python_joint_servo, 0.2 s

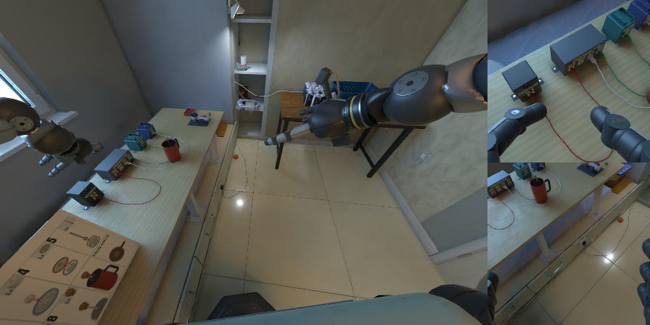R joints 116 72 -75 142 -68 3 -135, 479 -168 499, 64 44 -63, 57 -82 0, 126, tips 0 -75 145, 23 74 147, 0 74 147, -23 74 147. L joints 121 66 -123 101 -67 -31 -114, 634 527 332, 56 43 -71, 60 -80 0, 40, tips 0 29 145, 23 -103 129, 0 -28 146, -23 -102 129. Torso joints 792. Base. Camera 134 -8 741, 70 -7 -71, -10 -99 0
right.servo_j([2.031, 1.253, -1.313, 2.482, -1.186, 0.048, -2.349])
right.gripper.move(0.126)
right.move_thumb(0.000, -0.075, 0.145)
right.move_index(0.023, 0.074, 0.147)
right.move_middle(0.000, 0.074, 0.147)
right.move_ring(-0.023, 0.074, 0.147)
left.servo_j([2.120, 1.159, -2.155, 1.767, -1.163, -0.534, -1.991])
left.gripper.move(0.040)
left.move_thumb(0.000, 0.029, 0.145)
left.move_index(0.023, -0.103, 0.129)
left.move_middle(0.000, -0.028, 0.146)
left.move_ring(-0.023, -0.102, 0.129)
torso.move(0.792)
base.move(0.000, 0.000, 0.000)

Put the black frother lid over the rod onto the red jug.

right.servo_j([2.030, 1.251, -1.314, 2.480, -1.186, 0.046, -2.350])
left.servo_j([2.119, 1.158, -2.155, 1.765, -1.161, -0.533, -1.992])
left.move_thumb(0.000, 0.030, 0.145)
base.move(-0.062, 0.020, -0.031)
